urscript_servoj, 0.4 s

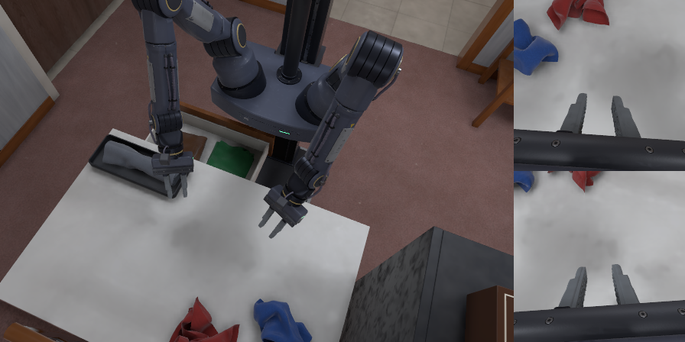R joints -9 37 -16 118 -55 -13 23, 516 -159 949, 54 29 -79, 47 -88 0, 32. L joints -19 40 -21 119 -39 -13 16, 518 127 949, 55 -26 -79, -43 -90 0, 32. Torso joints 590. Base. Camera 867 180 1940, -45 -13 -88, -36 93 5
servoj([-0.1535, 0.6435, -0.2829, 2.0630, -0.9669, -0.2232, 0.3937]) # right
rq_move(180) # right
servoj([-0.3321, 0.6956, -0.3676, 2.0683, -0.6776, -0.2314, 0.2765]) # left
rq_move(180) # left
set_torso([0.590])
set_base([0.000, 0.000, 0.0000])

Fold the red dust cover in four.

servoj([-0.1567, 0.6398, -0.2871, 2.0681, -0.9640, -0.2261, 0.3906]) # right
servoj([-0.3374, 0.6927, -0.3720, 2.0736, -0.6746, -0.2344, 0.2745]) # left
set_base([0.054, 0.068, 0.0011])
